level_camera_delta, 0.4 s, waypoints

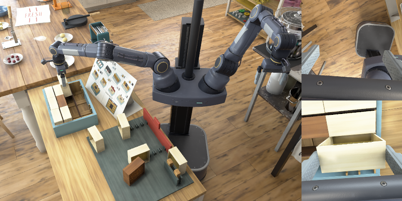R -537 1122 1342, -7 100 -3, -42 0 91, 107. L 582 858 1025, 0 100 0, -100 0 4, 110. Base. Camera 1314, 1 70 72, 100 -2 0

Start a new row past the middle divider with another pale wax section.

R505527505498500505491 L500500500500500500500 B500500500
